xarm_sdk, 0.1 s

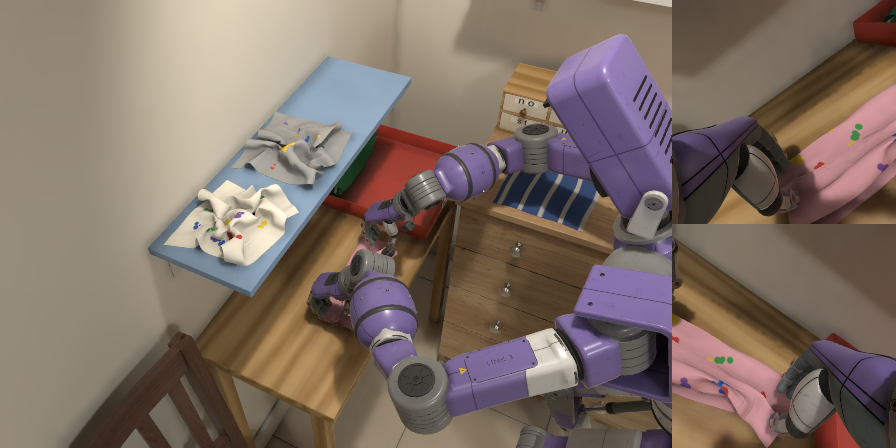R 610 -23 41, -5 1 -100, 100 3 -5, 26, tips 15 26 124, 21 68 126, 4 68 125, -12 68 122. L 605 189 37, -5 0 -100, -100 -8 5, 27, tips 15 -26 124, 21 -68 125, 4 -68 125, -13 -68 122. Base. Camera 145 840 1168, 38 -56 -73, -85 -53 -4
right.set_servo_cartesian([609.6, -23.0, 40.7, -177.1, -0.6, 92.0])
right.set_gripper_position(234)
right.move_thumb(14.6, 26.3, 124.4)
right.move_index(21.2, 67.7, 125.5)
right.move_middle(4.0, 67.9, 125.2)
right.move_ring(-12.4, 68.3, 121.9)
left.set_servo_cartesian([604.8, 189.4, 37.1, 177.1, 0.0, -85.2])
left.set_gripper_position(242)
left.move_thumb(14.9, -25.5, 124.3)
left.move_index(20.5, -67.6, 125.4)
left.move_middle(4.0, -68.1, 125.1)
left.move_ring(-12.9, -68.2, 121.8)
base.move(0.0, 0.0, 0.0)

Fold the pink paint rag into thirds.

right.set_servo_cartesian([610.2, -22.9, 34.9, -172.1, -0.6, 87.9])
right.set_gripper_position(225)
right.move_thumb(14.3, 26.4, 124.3)
right.move_index(21.2, 67.4, 125.5)
right.move_middle(4.0, 67.9, 126.2)
right.move_ring(-12.4, 67.5, 121.9)
left.set_servo_cartesian([606.7, 189.3, 32.2, 173.0, -0.2, -85.2])
left.set_gripper_position(199)
left.move_thumb(14.9, -27.5, 124.3)
left.move_index(20.5, -66.6, 125.4)
left.move_middle(4.0, -66.1, 125.1)
left.move_ring(-12.9, -67.4, 121.8)
base.move(0.1, 0.0, 0.0)
